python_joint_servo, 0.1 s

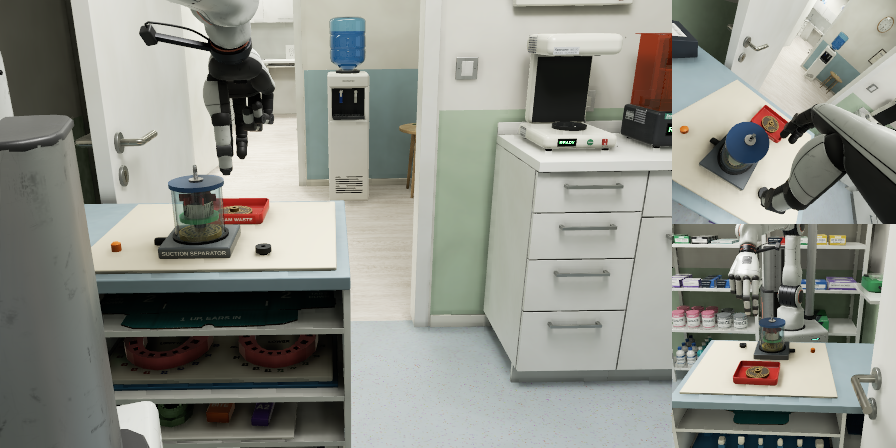R joints 41 -9 108 5 58 -50, 491 -272 188, 0 1 -100, 96 -26 0, 104, tips 21 4 177, 34 129 178, 9 129 178, -14 58 92, -31 56 83. Torso joints 426. Base. Camera -517 -143 397, 90 -29 -32, -31 -95 -1
arm.servo_j([0.719, -0.158, 1.877, 0.091, 1.010, -0.875])
arm.gripper.move(0.104)
arm.move_thumb(0.021, 0.004, 0.177)
arm.move_index(0.034, 0.129, 0.178)
arm.move_middle(0.009, 0.129, 0.178)
arm.move_ring(-0.014, 0.058, 0.092)
arm.move_little(-0.031, 0.056, 0.083)
torso.move(0.426)
base.move(0.000, 0.000, 0.000)

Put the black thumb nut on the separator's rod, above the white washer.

arm.servo_j([0.778, -0.139, 1.956, 0.178, 0.929, -0.969])
arm.move_thumb(0.022, 0.003, 0.177)
arm.move_ring(-0.014, 0.057, 0.094)
arm.move_little(-0.030, 0.056, 0.084)
